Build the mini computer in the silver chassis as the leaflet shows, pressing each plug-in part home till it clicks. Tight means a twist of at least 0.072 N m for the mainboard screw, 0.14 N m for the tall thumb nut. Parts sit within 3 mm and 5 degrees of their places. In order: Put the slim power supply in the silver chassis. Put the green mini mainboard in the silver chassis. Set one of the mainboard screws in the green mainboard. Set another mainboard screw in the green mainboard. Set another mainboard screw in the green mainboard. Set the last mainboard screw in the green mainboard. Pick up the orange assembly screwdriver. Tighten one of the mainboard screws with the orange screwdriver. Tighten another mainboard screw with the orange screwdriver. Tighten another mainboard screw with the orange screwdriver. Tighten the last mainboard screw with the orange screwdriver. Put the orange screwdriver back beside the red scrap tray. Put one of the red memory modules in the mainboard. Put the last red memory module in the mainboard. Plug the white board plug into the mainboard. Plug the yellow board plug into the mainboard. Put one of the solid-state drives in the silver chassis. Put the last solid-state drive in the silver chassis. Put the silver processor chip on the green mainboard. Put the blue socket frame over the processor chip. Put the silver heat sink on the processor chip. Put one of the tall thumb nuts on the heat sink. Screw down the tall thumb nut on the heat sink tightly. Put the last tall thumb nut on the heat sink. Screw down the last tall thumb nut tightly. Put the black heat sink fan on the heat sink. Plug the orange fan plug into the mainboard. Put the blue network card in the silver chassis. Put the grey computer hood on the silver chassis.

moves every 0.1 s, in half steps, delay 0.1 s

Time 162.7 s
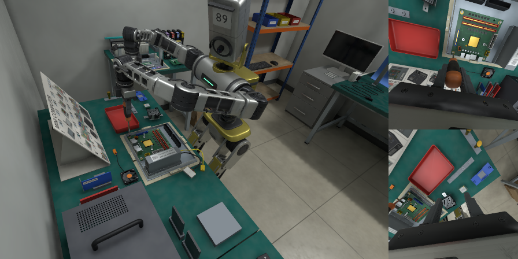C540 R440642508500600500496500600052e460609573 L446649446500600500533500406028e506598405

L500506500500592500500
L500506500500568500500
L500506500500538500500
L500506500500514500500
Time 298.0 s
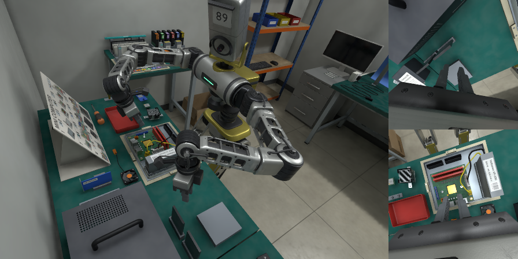C540 R462651436534592520548501412020e446602500 L515656347511599490546504589022e580612355

R470490598495508513500e477488612 L480520469499566494500
R470490598495508513500e487492610 L483516475499556494500
R469490596495508513500e495494611 L488512481500542496500
R469490596495508513500e504494611 L493508488499524498500
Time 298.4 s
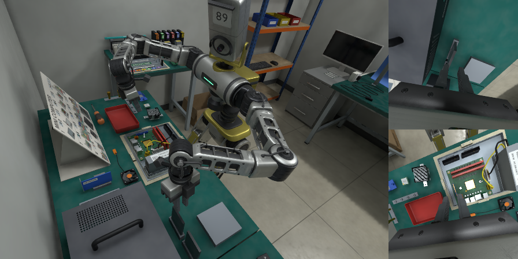C540 R456648457525596513543502410020e442600525 L511660341510598486580500559022e577613355

R470488598494506516500
R470488598496506515500 L500500500500502500500
R469488596495508513500
R471488595495508513500
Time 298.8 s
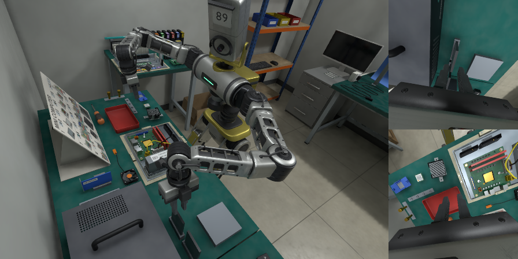C540 R449646478515599507537501407020e446601548 L510661340510598485585500553022e577613355

R472488597495508513500
R470488593495506513500
R472488586495506513500
R478492570496506511500
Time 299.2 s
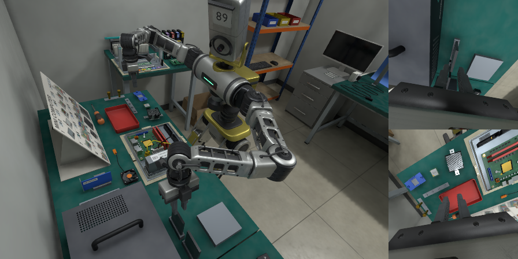C540 R443643499505600502532500405020e457604568 L510661340509598485585500553022e577612355

R486494549499504507500
R492496527500502504500
hold
hold
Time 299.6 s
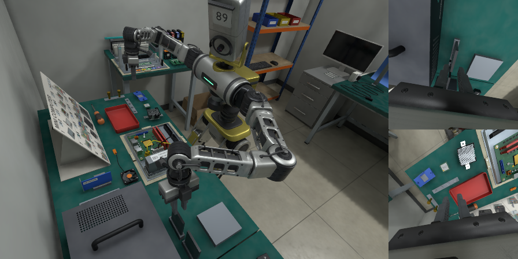C540 R440642508500600500530500404020e461606574 L511661340509598485584500553022e577612355

hold
L500514500
L500530500
L502542499
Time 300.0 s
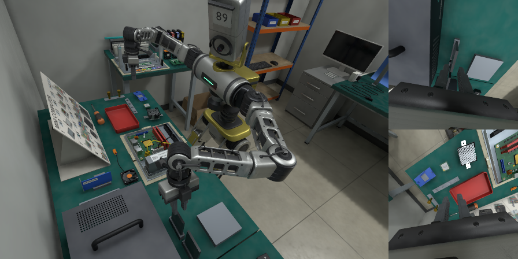C540 R440642508500600500530500404020e461606574 L511663340510598485585500553022e577613355

L501544497
L502536499
L500522500
L500510500
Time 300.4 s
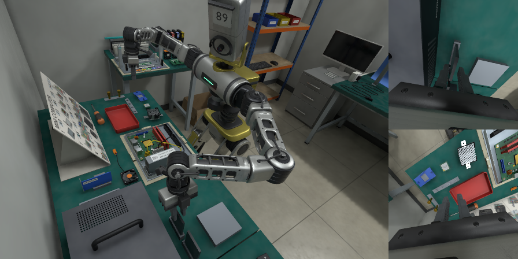C540 R440642508500600500530500404020e461606574 L511671340510598485585500553022e577616355

hold
hold
L500500500500500500478
hold
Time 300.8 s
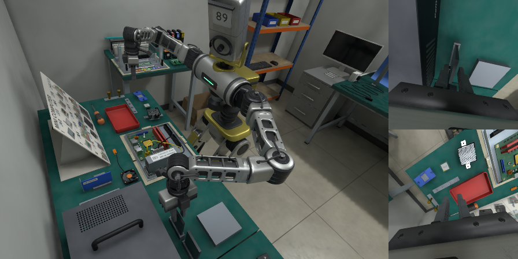C540 R440642508500600500530500404020e461606574 L511672340510598485585500553020e577616355

hold
hold
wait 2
L500476500
L498450501
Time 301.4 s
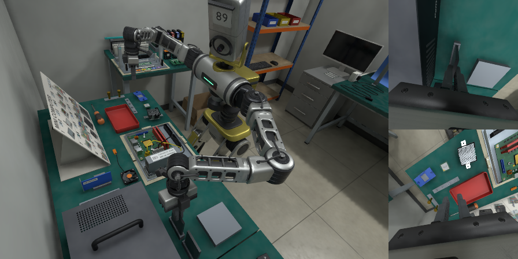C540 R440642508500600500530500404020e461606574 L511671340510598485584500554005e577616355

L499424509
L499412522
L497416545
L495432570
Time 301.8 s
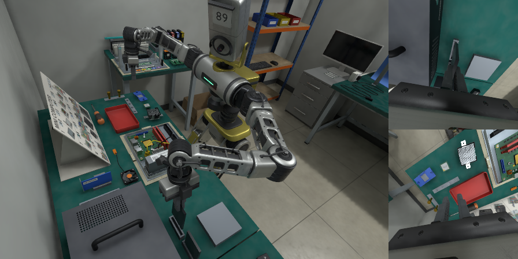C540 R440642508500600500530500404020e461606574 L510655343509598485584500554005e576611355

L493456590e483480501
L493474599e483476501
L493482601e477464503
L492486603e474458505
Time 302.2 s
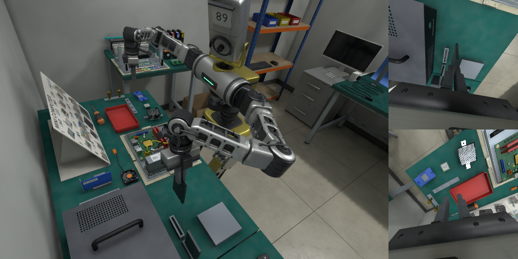C540 R440642508500600500530500404020e461606574 L509646363509598485585500553005e572605355

L491486606e464460507
L493486605e455462511
L492486603503500501500e450460515
L492486603e446454521
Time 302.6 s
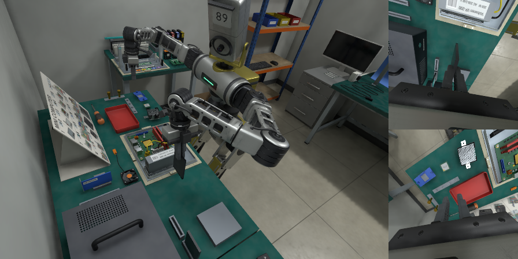C540 R440642508500600500530500404020e461606574 L508643385509598485585500553005e563596358

L492486603
L492486603
L490486604
L490486604
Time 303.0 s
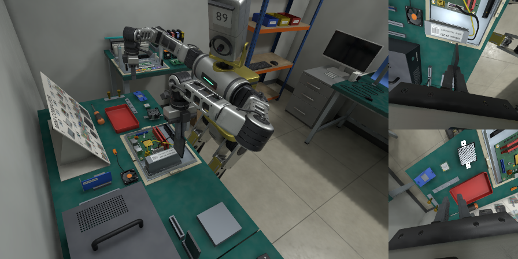C540 R440642508500600500530500404020e461606574 L506639408509598485585500553005e548589364

L492484603e427464553
L492484603e430462561
L492486603e431468567
L493492601e434476570
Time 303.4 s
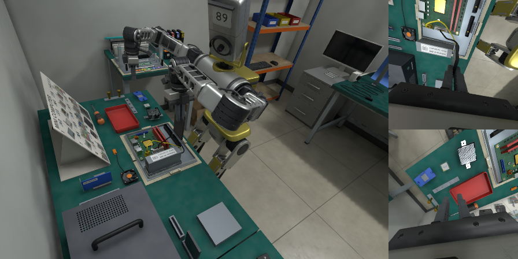C540 R440642508500600500530500404020e461606574 L504636430509598485585500553005e532581377

L495520585e444492561
L495550563
L496566532
L499570509
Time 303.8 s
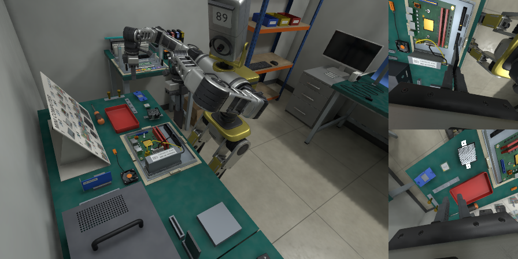C540 R440642508500600500530500404020e461606574 L503643447509598485585500553005e521583387

R500500500 L500570500
L500566500e483542496
L500554500
L499538498
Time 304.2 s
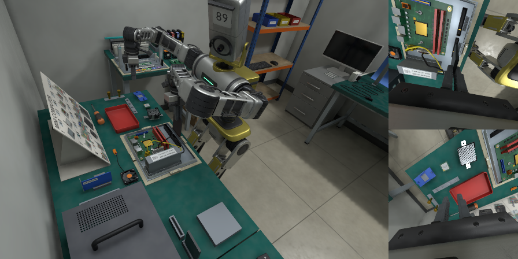C540 R440642508500600500530500404020e461606574 L503657447509599486585500553005e517591387

L499518498
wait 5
L500500500
hold
hold
L503508501
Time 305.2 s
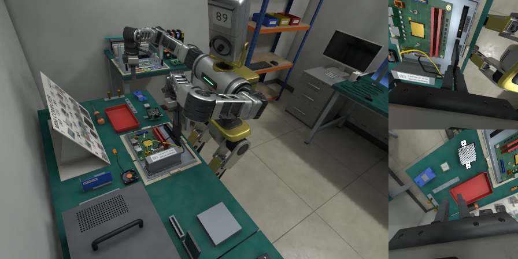C540 R440642508500600500530500404020e461606574 L503661447509599486585500553005e517592387

L504516500499498498500
L503512501
L501504502500500500500
L500500500
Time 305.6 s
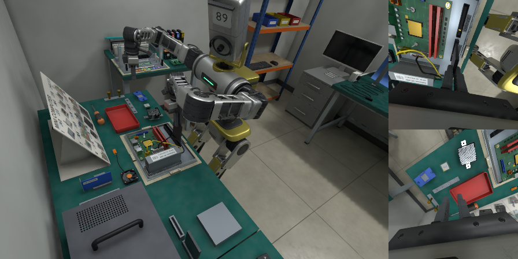C540 R440642508500600500530500404020e461606574 L503663447510598485584500554005e516593387

hold
L500500500
L500510500
L500520500
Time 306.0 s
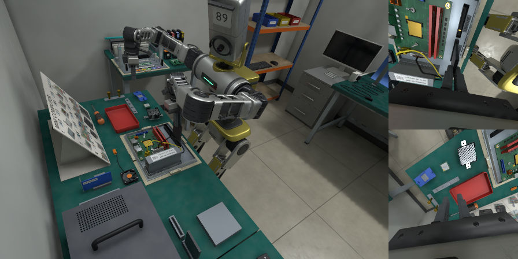C540 R440642508500600500530500404020e461606574 L503664447510598485584500554005e516594387

L500526500
L500526500
L500526500
L501524497
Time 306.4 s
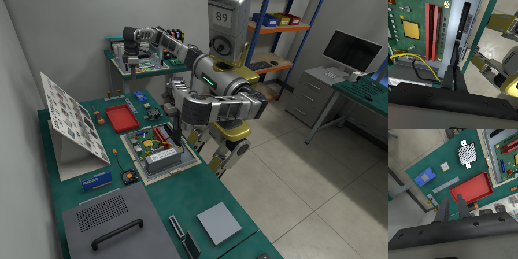C540 R440642508500600500530500404020e461606574 L503670447510598485584500554005e515597387

L501522497
L503526497
L503528497
hold
hold
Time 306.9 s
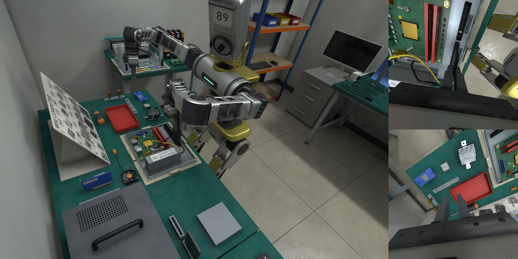C540 R440642508500600500530500404020e461606574 L503670447509598485584500554005e515597388

hold
L501518497
L501510497
L502502499
L500498500
L500496500
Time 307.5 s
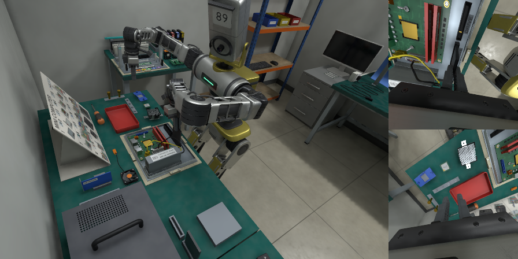C540 R440642508500600500530500404020e461606574 L503670447509598485584500554005e515598388

hold
hold
L500496500500500500515
hold
hold
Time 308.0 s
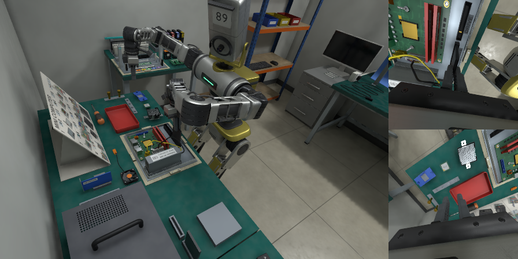C540 R440642508500600500530500404020e461606574 L503670447509598485584500554020e515597388

hold
L500498500
L500482500
L499462498
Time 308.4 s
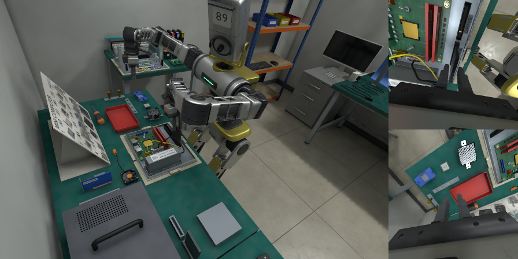C540 R440642508500600500530500404020e461606574 L503668447509598485584500554020e515596387

L502452495
L502452488
L503462477
L506472463503500501500e535482465
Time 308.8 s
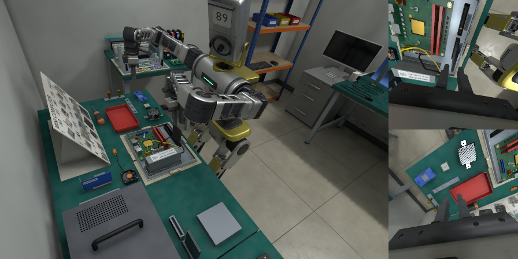C540 R440642508500600500530500404020e461606574 L503658444509598485584500554020e519592384

L508486449
L511496439
L512502423503500501500
L514504407
